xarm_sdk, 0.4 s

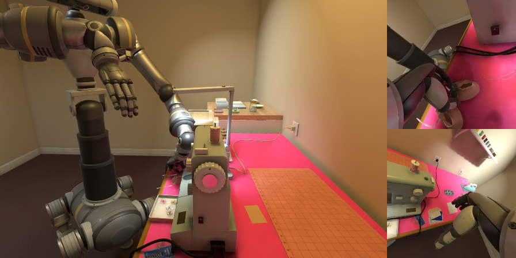R 594 -65 1142, 0 0 -100, 100 0 0, 81, tips 13 -10 103, 18 89 104, 3 90 105, -11 90 102, -24 88 86. L 387 251 763, 7 10 -99, 98 16 9, 6, tips 15 -25 91, 15 -51 91, 5 -37 57, -8 -35 51, -18 -34 46. Camera 1102 -279 1246, -72 63 -29, 66 75 -1
right.set_servo_cartesian([593.9, -65.3, 1141.9, -180.0, 0.0, 90.1])
right.set_gripper_position(850)
right.move_thumb(12.5, -10.4, 103.3)
right.move_index(17.8, 89.0, 104.3)
right.move_middle(3.3, 89.6, 105.3)
right.move_ring(-10.6, 89.9, 102.2)
right.move_little(-23.7, 87.8, 85.8)
left.set_servo_cartesian([387.3, 250.8, 763.3, 174.8, -5.0, 99.6])
left.set_gripper_position(65)
left.move_thumb(14.9, -25.3, 91.2)
left.move_index(15.0, -51.1, 91.5)
left.move_middle(5.5, -37.2, 57.1)
left.move_ring(-8.1, -34.9, 51.2)
left.move_little(-18.0, -34.0, 46.1)

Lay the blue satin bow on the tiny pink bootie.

right.set_servo_cartesian([593.6, -65.3, 1141.7, -180.0, 0.0, 90.0])
left.set_servo_cartesian([387.2, 250.8, 763.4, 174.8, -5.0, 99.6])
left.set_gripper_position(168)
left.move_thumb(13.8, -19.1, 91.6)
left.move_index(14.0, -59.1, 91.4)
left.move_middle(5.5, -36.7, 61.7)
left.move_ring(-8.1, -34.9, 53.7)
left.move_little(-18.0, -33.5, 47.1)
